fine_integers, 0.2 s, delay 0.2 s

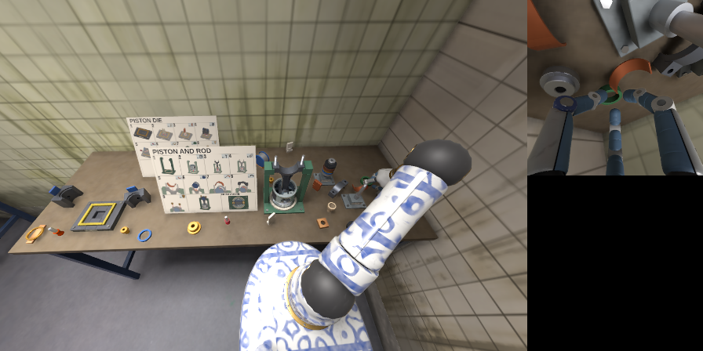R 483 -422 69, 45 1 -89, 78 48 40, 27, tips 0 -22 146, 19 11 147, -19 11 147. Base. Camera 17 144 752, 63 -5 -78, -8 -100 0
48295,-42158,6886,13793,23487,3444,2722,0,-2156,14646,1889,1110,14665,-1857,1057,14673,0,0,0

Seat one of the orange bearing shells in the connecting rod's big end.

49157,-42144,3481,13789,23451,3430,2766,0,-2214,14614,1914,1132,14676,-1921,1143,14638,-5,9,0
